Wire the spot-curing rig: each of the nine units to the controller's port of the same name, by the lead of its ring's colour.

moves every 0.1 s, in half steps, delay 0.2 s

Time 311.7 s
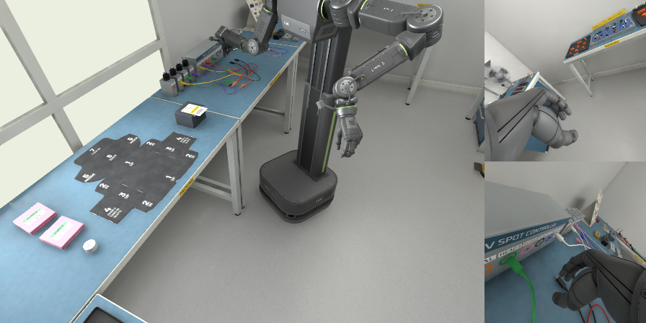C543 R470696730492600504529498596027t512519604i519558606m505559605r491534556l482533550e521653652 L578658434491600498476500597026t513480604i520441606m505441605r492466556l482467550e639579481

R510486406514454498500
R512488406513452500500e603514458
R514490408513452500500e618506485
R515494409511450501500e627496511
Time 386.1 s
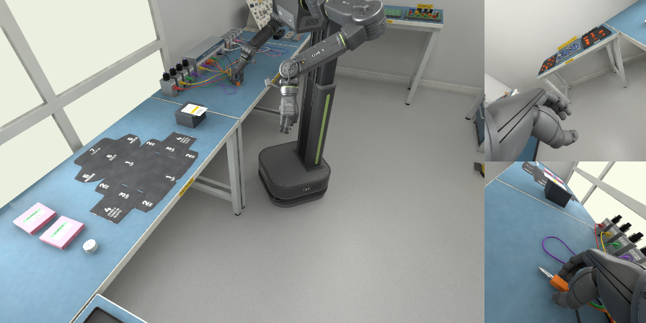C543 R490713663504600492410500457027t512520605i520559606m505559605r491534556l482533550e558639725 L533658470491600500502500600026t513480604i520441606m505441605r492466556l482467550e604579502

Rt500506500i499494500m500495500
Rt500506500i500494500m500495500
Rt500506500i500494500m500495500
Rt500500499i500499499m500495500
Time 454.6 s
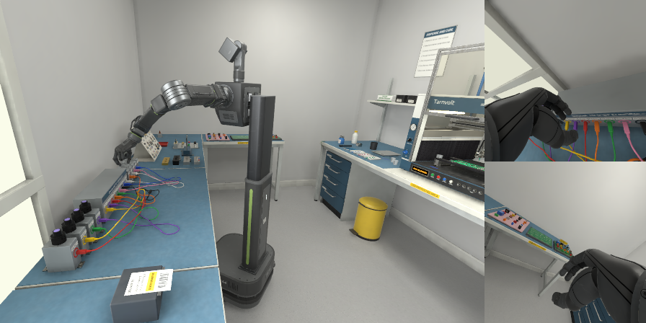C518 R536571748497595530521471593028t513519604i520560605m505560605r492534556l482532550e460526702 L359588515494600506571500570026t513480604i520441606m505441605r492466556l482467550e434508483

B497468423
B496470426
B497471429
B497473433
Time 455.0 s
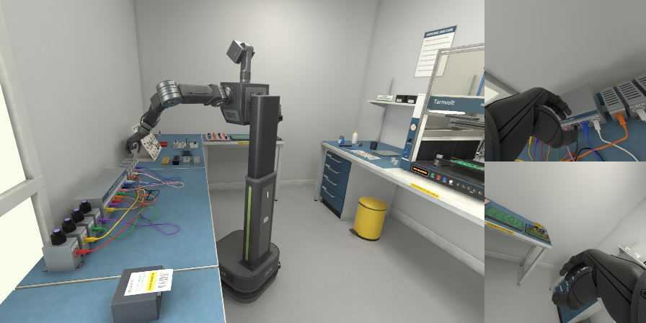C518 R578571747504595530542471586028t513519604i520560605m505560605r492534556l482532550e494526721 L353588560495600507585500552026t513480604i520441606m505441605r492466556l482467550e419508513

B498474437
B497476440
B498477444
B498479449
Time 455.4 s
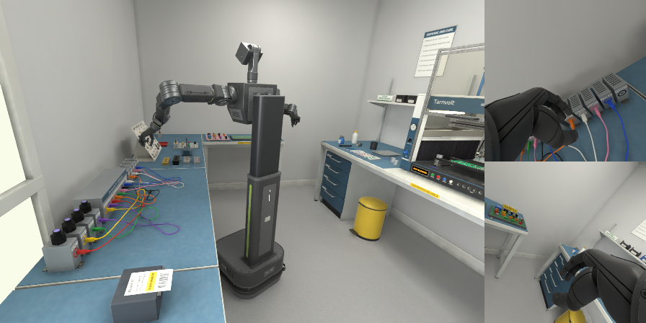C518 R613571740510595528557471577028t513519604i520560605m505560605r492534556l482532550e525526730 L356588599497600508594500535026t513480604i520441606m505441605r492466556l482467550e411508541

B499481454
B499483458
B499485463
B499487468
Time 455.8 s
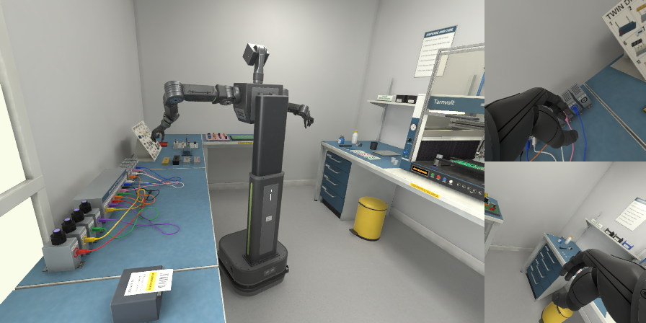C518 R637571730514595527568471568028t513519604i520560605m505560605r492534556l482532550e550526732 L363588627498600509598500521026t513480604i520441606m505441605r492466556l482467550e409508563

B499489474
B499491479
B500494484
B500496488
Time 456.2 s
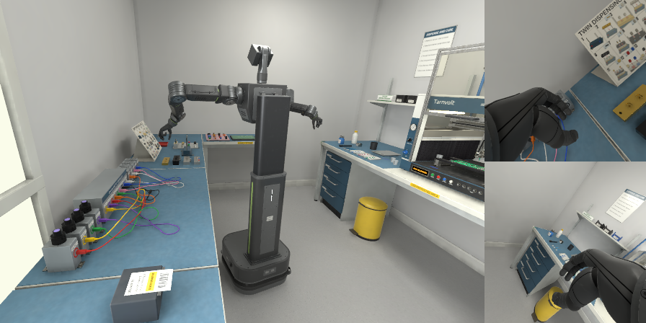C518 R651571722516595525573471561028t513519604i520560605m505560605r492534556l482532550e566526732 L369588644499600509599500512026t513480604i520441606m505441605r492466556l482467550e410508577

hold
hold
hold
hold
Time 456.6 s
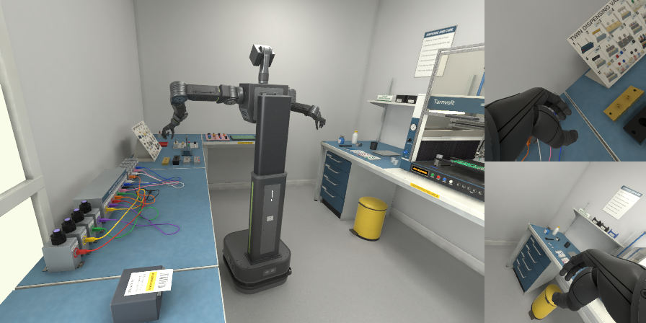C518 R656571719517595525575471559028t513519604i520560605m505560605r492534556l482532550e572526731 L371588649499600509600500510026t513480604i520441606m505441605r492466556l482467550e410508582

hold
hold
hold
L502498502500502500500
L502496512498506500500
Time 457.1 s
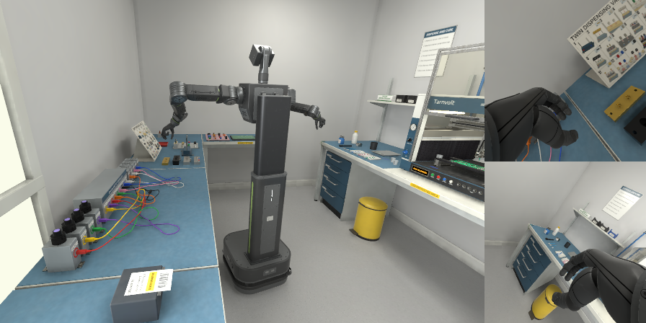C518 R655571719517595525575471559028t513519604i520560605m505560605r492534556l482532550e572526731 L371588649499600509600500510026t513480604i520441606m505441605r492466556l482467550e410508582

L505492526498512500500
L508488544496518500500
L510486560494524500500
L515484576494532500500
